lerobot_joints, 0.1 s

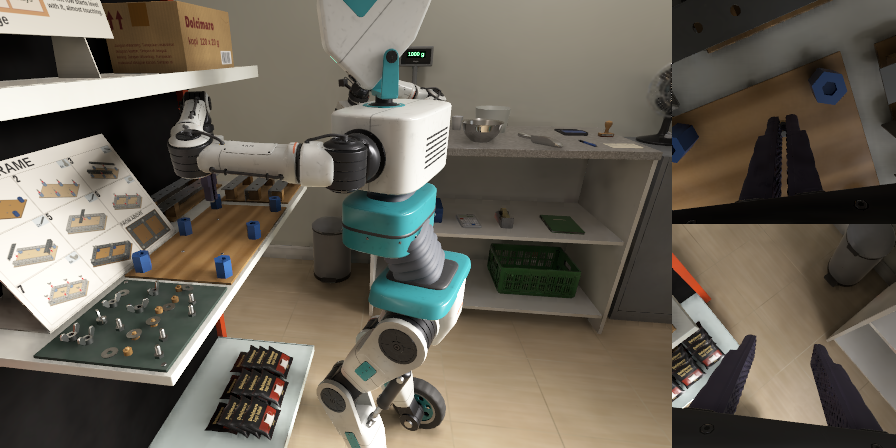R joints 116 80 -85 137 -92 104 -100, 374 -354 133, 41 -20 -89, -44 -90 0, 58. L joints 92 26 -78 75 89 -104 58, 540 152 60, -1 1 -100, 14 -99 -1, 6. Torso joints 315. Base. Camera -311 896 435, 46 -79 -40, -87 -50 -1
{"right_j1.pos": 116.0, "right_j2.pos": 79.8, "right_j3.pos": -84.9, "right_j4.pos": 136.7, "right_j5.pos": -91.5, "right_j6.pos": 104.0, "right_j7.pos": -100.4, "right_grip.pos": 45, "left_j1.pos": 92.4, "left_j2.pos": 26.0, "left_j3.pos": -77.8, "left_j4.pos": 75.4, "left_j5.pos": 89.0, "left_j6.pos": -103.9, "left_j7.pos": 57.6, "left_grip.pos": 5, "t1.pos": 315.0, "forward.pos": 0.0, "left.pos": 0.0, "turn_left.pos": 0.0}

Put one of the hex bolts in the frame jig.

{"right_j1.pos": 115.9, "right_j2.pos": 79.9, "right_j3.pos": -85.0, "right_j4.pos": 136.9, "right_j5.pos": -91.6, "right_j6.pos": 103.8, "right_j7.pos": -100.3, "right_grip.pos": 45, "left_j1.pos": 93.2, "left_j2.pos": 17.5, "left_j3.pos": -78.2, "left_j4.pos": 63.7, "left_j5.pos": 87.1, "left_j6.pos": -102.9, "left_j7.pos": 54.1, "left_grip.pos": 0, "t1.pos": 315.4, "forward.pos": -0.1, "left.pos": 0.0, "turn_left.pos": 0.0}
